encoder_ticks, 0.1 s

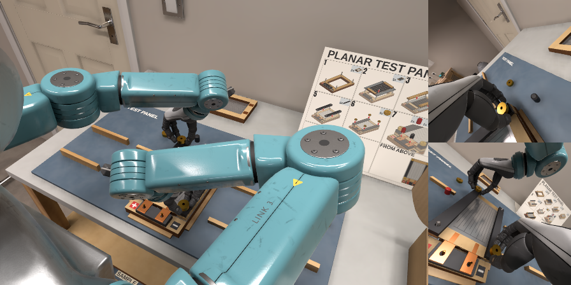R joints 104 19 -103 135 57 -102 130, 386 -67 70, 0 0 -100, 97 -25 0, 18, tips 14 31 124, 24 64 125, 7 62 125. L joints 97 -10 -96 44 68 -114 139, 572 55 68, 0 0 -100, -2 -100 0, 24, tips 15 -27 124, 24 -66 126, 7 -66 126. Torso joints 266. Base. Camera 64 -313 614, 66 35 -67, 47 -88 0
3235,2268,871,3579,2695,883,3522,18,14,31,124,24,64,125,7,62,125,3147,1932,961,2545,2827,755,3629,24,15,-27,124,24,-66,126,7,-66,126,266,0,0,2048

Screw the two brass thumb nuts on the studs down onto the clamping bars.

3272,2327,860,3621,2656,984,3380,20,14,31,124,24,66,125,7,64,125,3151,1949,957,2586,2823,761,3619,16,15,-31,124,24,-61,126,7,-61,126,266,0,0,2048
